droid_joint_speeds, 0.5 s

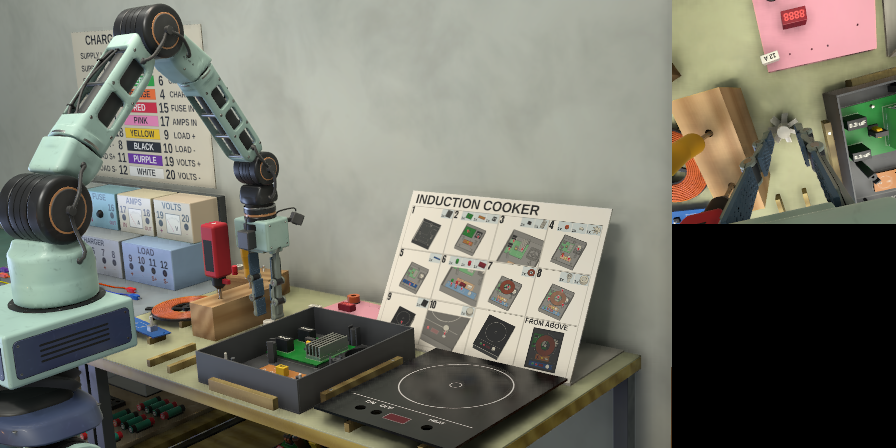R joints -9 40 -4 105 5 34 1, 512 44 56, 0 0 -100, 0 -100 0, 38. Torso joints 378. Base. Camera -723 -1324 613, 71 67 -21, 67 -74 -7

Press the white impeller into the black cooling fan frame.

[0.01, 0.07, 0.01, -0.01, 0.01, -0.06, 0.00, 0.73, 0.000, 0.000, 0.000, 0.000]
